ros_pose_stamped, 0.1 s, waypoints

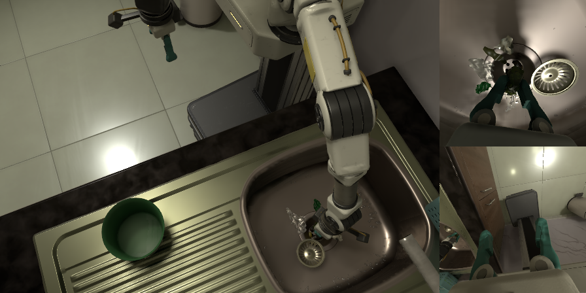R 335 61 1064, 0 0 -100, 0 -100 0, 72. L 143 573 703, 0 0 -100, 95 31 0, 14. Camera 494 602 1780, -19 -33 -92, -87 49 1
right_pose: {position: {x: 0.3350, y: 0.0610, z: 1.0641}, orientation: {x: 1.000, y: 0.000, z: 0.000, w: 0.001}}
right_gripper: {position: 0.0720}
left_pose: {position: {x: 0.1431, y: 0.5733, z: 0.7027}, orientation: {x: 0.586, y: 0.810, z: -0.002, w: 0.000}}
left_gripper: {position: 0.0136}

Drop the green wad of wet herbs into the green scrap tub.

right_pose: {position: {x: 0.3347, y: 0.0610, z: 1.0647}, orientation: {x: 1.000, y: 0.000, z: 0.000, w: 0.001}}
left_pose: {position: {x: 0.1434, y: 0.5731, z: 0.7021}, orientation: {x: 0.579, y: 0.815, z: -0.001, w: 0.000}}
left_gripper: {position: 0.0122}
